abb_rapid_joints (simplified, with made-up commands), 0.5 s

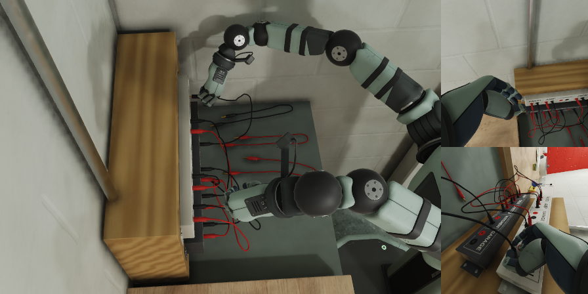R joints 121 40 6 44 -39 -55 -96, 649 -418 274, 55 -11 -83, 12 99 -5, 5, tips 15 27 91, 15 51 92, 6 37 62, -8 34 55. L joints 154 -1 34 49 31 -62 29, 586 25 587, 4 -61 -79, -92 -33 20, 9, tips 13 -29 105, 18 -50 105, 3 -50 105, -10 -51 102. Torso joints 752. Base. Camera 639 380 1363, -2 -50 -87, -100 6 -1
T_ROB_R: MoveAbsJ [120.5,39.9,5.7,44.4,-38.7,-54.9,-95.8], v10, fine, tool0;
T_ROB_R: g_MoveTo 4.8;
T_ROB_R: Set_thumb [14.6,26.7,90.7];
T_ROB_R: Set_index [15.0,51.4,92.0];
T_ROB_R: Set_middle [5.7,36.9,61.8];
T_ROB_R: Set_ring [-8.4,34.0,55.2];
T_ROB_L: MoveAbsJ [153.7,-0.9,33.7,49.2,30.6,-62.3,28.6], v10, fine, tool0;
T_ROB_L: g_MoveTo 8.5;
T_ROB_L: Set_thumb [12.8,-28.8,104.5];
T_ROB_L: Set_index [17.7,-50.0,105.1];
T_ROB_L: Set_middle [3.5,-49.8,105.2];
T_ROB_L: Set_ring [-10.5,-50.6,102.3];
Set_torso [751.6];
Set_base [0.0,0.0,0.0];

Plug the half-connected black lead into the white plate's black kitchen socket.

T_ROB_R: MoveAbsJ [120.7,39.7,5.4,44.8,-38.8,-54.5,-95.8], v10, fine, tool0;
T_ROB_R: g_MoveTo 0.0;
T_ROB_R: Set_thumb [14.7,32.9,89.9];
T_ROB_R: Set_index [15.7,41.8,91.1];
T_ROB_R: Set_middle [5.6,36.9,61.9];
T_ROB_R: Set_ring [-8.4,33.5,55.4];
T_ROB_L: g_MoveTo 8.9;
T_ROB_L: Set_thumb [12.8,-28.4,104.6];
T_ROB_L: Set_index [17.6,-50.6,105.5];
T_ROB_L: Set_middle [3.5,-50.0,105.3];
T_ROB_L: Set_ring [-10.5,-51.2,102.3];
Set_base [-0.1,0.0,0.0];
